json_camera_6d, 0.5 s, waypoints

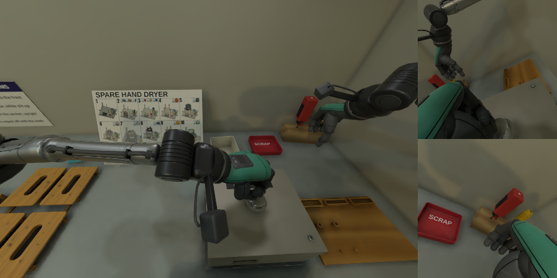R 345 -13 448, -1 75 67, 28 -64 72, 58, tips 14 10 125, 21 83 126, 4 84 126, -12 84 121, -27 86 109. L 114 125 322, 33 70 63, -90 44 -2, 0, tips 27 -48 83, 17 -51 125, 6 -44 80, -10 -40 72, -24 -38 67. Base. Camera 480, 0 -75 -66
{"right": {"position": [0.345, -0.013, 0.448], "rotation": [-0.960, -0.192, 0.206, 0.282, -0.637, 0.717], "gripper": 0.058, "thumb": [0.014, 0.010, 0.125], "index": [0.021, 0.083, 0.126], "middle": [0.004, 0.084, 0.126], "ring": [-0.012, 0.084, 0.121], "little": [-0.027, 0.086, 0.109]}, "left": {"position": [0.114, 0.125, 0.322], "rotation": [0.288, 0.562, -0.776, -0.899, 0.438, -0.017], "gripper": 0.000, "thumb": [0.027, -0.048, 0.083], "index": [0.017, -0.051, 0.125], "middle": [0.006, -0.044, 0.080], "ring": [-0.010, -0.040, 0.072], "little": [-0.024, -0.038, 0.067]}, "base": [0.000, 0.000, 0.000]}

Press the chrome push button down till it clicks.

{"right": {"position": [0.345, -0.013, 0.448], "rotation": [-0.960, -0.192, 0.206, 0.282, -0.638, 0.717], "gripper": 0.058, "thumb": [0.015, 0.010, 0.124], "index": [0.021, 0.083, 0.126], "middle": [0.004, 0.084, 0.126], "ring": [-0.012, 0.085, 0.121], "little": [-0.027, 0.086, 0.109]}, "left": {"position": [0.114, 0.134, 0.332], "rotation": [0.288, 0.560, -0.777, -0.896, 0.444, -0.012], "gripper": 0.000, "thumb": [0.022, -0.044, 0.080], "index": [0.017, -0.048, 0.125], "middle": [0.006, -0.043, 0.074], "ring": [-0.010, -0.040, 0.067], "little": [-0.022, -0.039, 0.059]}, "base": [0.000, 0.000, 0.000]}
